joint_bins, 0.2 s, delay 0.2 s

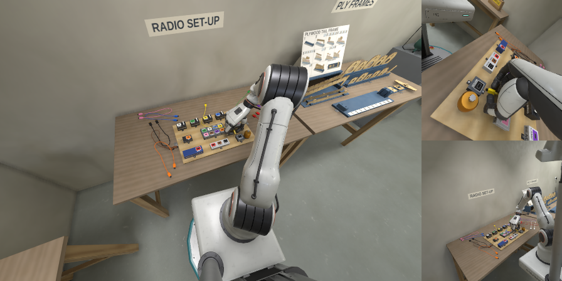R joints 28 37 93 -125 -93 67, 522 -147 10, -4 -1 -100, -18 98 0, 8, tips 25 46 155, 25 89 157, 9 62 106, -14 57 94, -31 56 85. Torso joints 508. Base. Camera 12 137 715, 57 -14 -81, -25 -97 0

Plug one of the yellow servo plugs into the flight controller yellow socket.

128 128 128 128 128 128 4 129 133 127 129 123 126 128 127 124 128 128 125 129 128 125 128 128 128 128
